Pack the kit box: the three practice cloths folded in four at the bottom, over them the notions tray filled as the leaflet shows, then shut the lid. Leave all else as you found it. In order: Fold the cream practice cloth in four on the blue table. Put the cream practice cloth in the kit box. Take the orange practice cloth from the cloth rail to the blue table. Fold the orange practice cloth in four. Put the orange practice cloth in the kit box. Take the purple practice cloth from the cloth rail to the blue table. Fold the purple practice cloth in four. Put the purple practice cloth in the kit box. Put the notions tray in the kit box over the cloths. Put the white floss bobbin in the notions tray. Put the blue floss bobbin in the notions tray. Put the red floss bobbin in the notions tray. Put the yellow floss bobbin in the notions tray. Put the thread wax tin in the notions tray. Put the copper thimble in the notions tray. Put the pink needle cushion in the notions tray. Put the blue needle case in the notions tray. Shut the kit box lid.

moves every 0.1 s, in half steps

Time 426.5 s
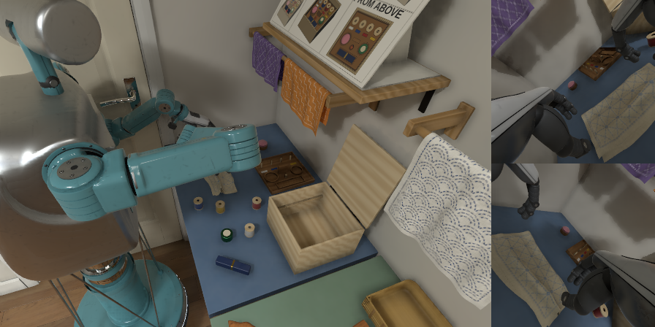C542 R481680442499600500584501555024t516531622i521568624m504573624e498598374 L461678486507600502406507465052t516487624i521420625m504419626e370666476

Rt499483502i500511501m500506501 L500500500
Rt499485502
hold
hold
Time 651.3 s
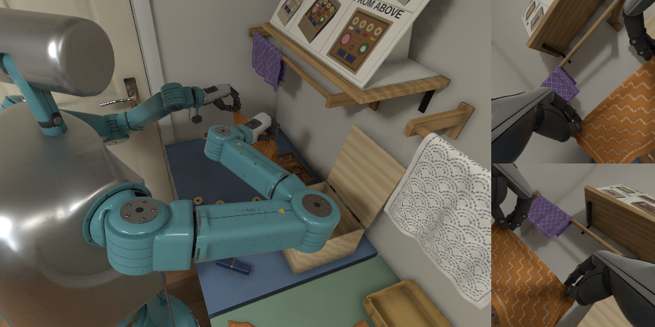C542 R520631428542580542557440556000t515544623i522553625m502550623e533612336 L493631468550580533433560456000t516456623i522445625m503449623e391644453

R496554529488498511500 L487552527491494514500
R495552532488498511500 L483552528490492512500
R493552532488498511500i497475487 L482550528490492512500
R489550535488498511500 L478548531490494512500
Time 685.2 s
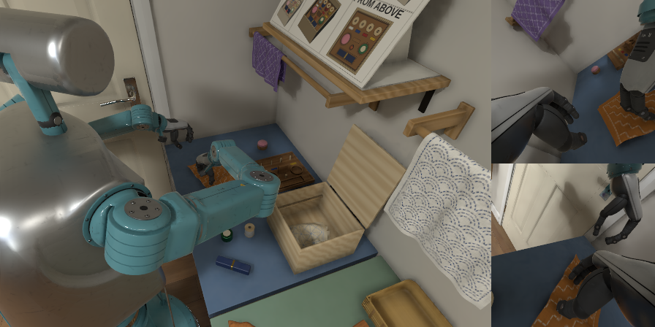C542 R467695448500600501439499579040t515519624i521575625m505574625e510627367 L444675477512598513435518426029t515475624i521431625m504431625e351650448

Rt500505500i500496500m500498500
R500502500t500496501i500502501m500502501
Ri500502500
hold
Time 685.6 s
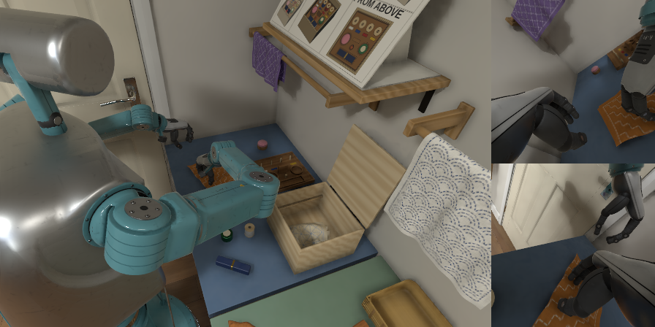C542 R467696448500600501439499579040t515520624i521574626m504575625e510627367 L444675477512598513435518426029t515475624i521431625m504431625e351650448

hold
R500502500
R500504500
R500506500
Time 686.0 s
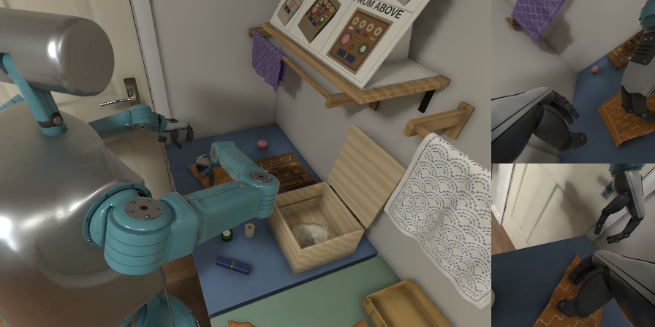C542 R467696448500600501439499579042t515519625i521575625m504575626e509627367 L444675477512598513435518426029t515475624i521431625m504431625e351650448

R500506500
R500506500
R500506500
R500506500
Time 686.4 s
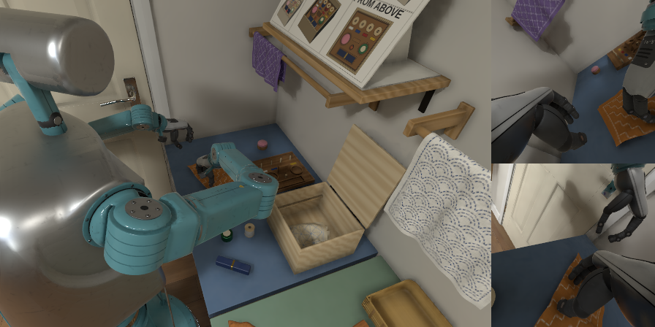C542 R467697448500600501439499579042t515518625i521575625m504575626e509628367 L444675477512598513435518426029t515475624i521431625m504431625e351650448

R500506500
hold
hold
Rm500501500
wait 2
Rt500502500m500499500
Rt501512498i500494499m500496499
Rt501522495i500487498m500493498
Rt502528492i500483496m500491497
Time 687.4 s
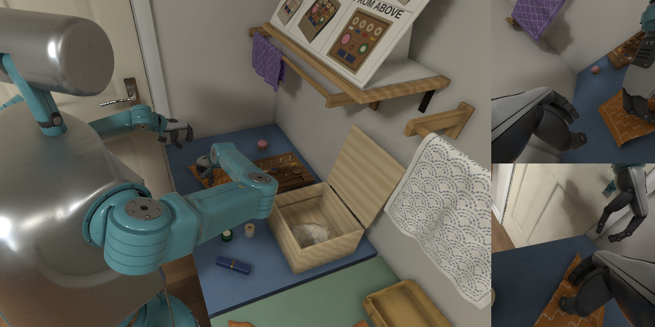C542 R467698448500600500439500579027t516528623i521569624m504571624e509628367 L444675477512598513435518426029t515475624i521431625m504431625e351650448

R500506500t502526491i499483495m500490497
Rt501512496i499490497m500493499
Rt500499501i500497500m500497501
R500504500t500495503i500499501m500500502
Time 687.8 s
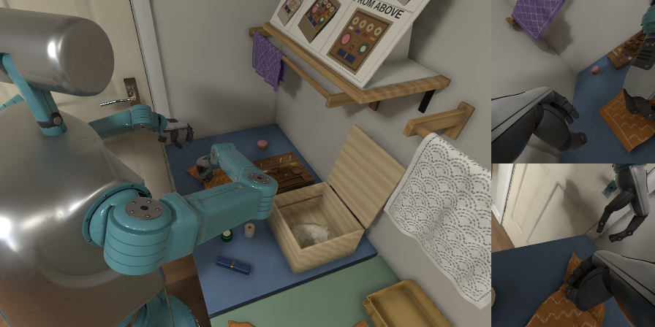C542 R467698448500600501439499579002t516544619i520559622m504562623e509629367 L444675477512598513435518426029t515475624i521431625m504431625e351650448

Rt500493504i500501502
R502506498t500493503
Rt500495502i500503501m500501501
Rt500492502i501505501m500503501
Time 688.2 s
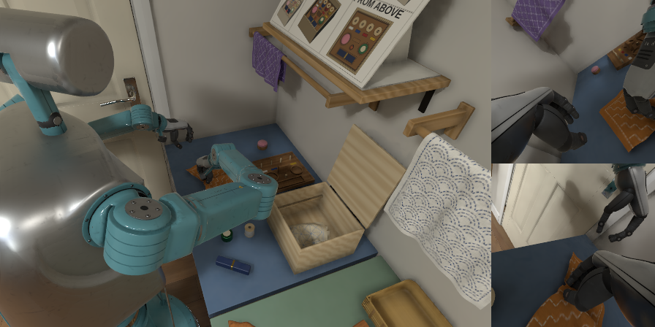C542 R467698448500600501439499579008t516538622i520559623m504562624e509629367 L444675477512598513435518426029t515475624i521431625m504431625e351650448

Rt499489503i501508502m500505502
Rt499488503i501508502m500506502
Rt499488502i500508501m500506501
R502508498t500488502i500506501m500505501
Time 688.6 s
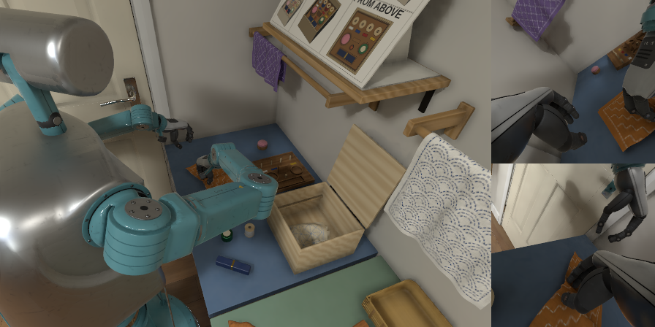C542 R466698448500600501439499579022t515530624i521567625m504568625e509628367 L444675477512598513435518426029t515475624i521431625m504431625e351650448

Rt500489501i500505501
R502508498t500490501
R502508498t500499500i500501500
R502506498t501512498i500494498m500497499
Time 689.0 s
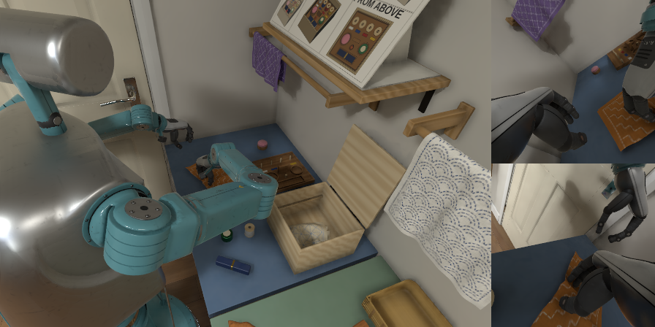C542 R466697448500600501439499579029t515525624i521569625m504569625e509628367 L444675477512598513435518426029t515475624i521431625m504431625e351650448

Rt502525493i500485496m500492497
Rt504535486i499478493m500488496
Rt504528487i499482493m500490497
R500502500t503519491m500493498
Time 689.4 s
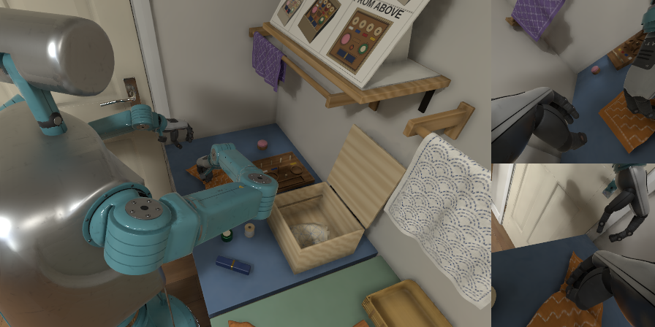C542 R467698448500600501439499579000t515545619i520559623m504560623e509629367 L444675477512598513435518426029t515475624i521431625m504431625e351650448

R500504500t503515494i500487496m500495499
R500506500t502511496i500490497m500496499
Rt501505499i500493498m500498500
Rt501501500i500495499
Rt501500501i500496500m500499501
Rt501498501i500498500m500500501
R502506498t501506498i500493498m500498499
R502506498t502514494i500489496m500495498
Rt504523488i499482492m501492496
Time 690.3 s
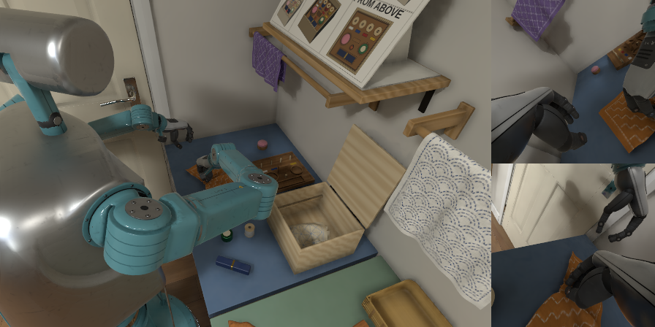C542 R467698448500600501439499579000t515544621i521558624m504558623e509629367 L444675477512598513435518426029t515475624i521431625m504431625e351650448

Rt504525486i499481491m501491496
Rt504525486i498480491
Rt504525486m500492497
Ri491485493m500492497
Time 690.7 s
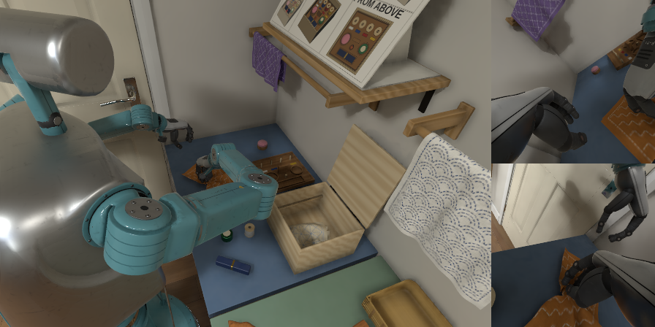C542 R467698448500600501439499579000t516547620i529553623m505556623e509629367 L444675477512598513435518426029t515475624i521431625m504431625e351650448

Rm500491496
Rt504525487i493483492
Rt506524487i497480491m501490496
hold
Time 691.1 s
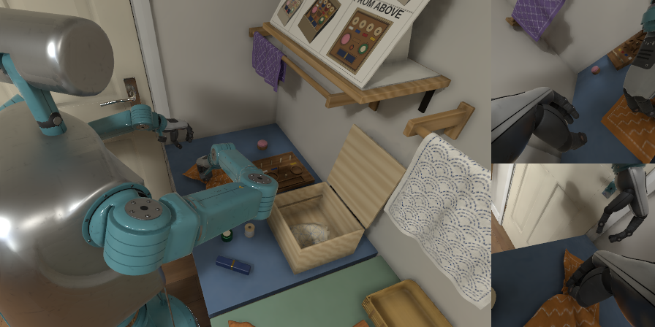C542 R466698448500600501439499579000t512548620i519556624m503558624e509629367 L444675477512598513435518426029t515475624i521431625m504431625e351650448

Rt508525486i500478490
Rm501487495
hold
Rt507526485m500487494
hold
R502502498i497479489m501487494
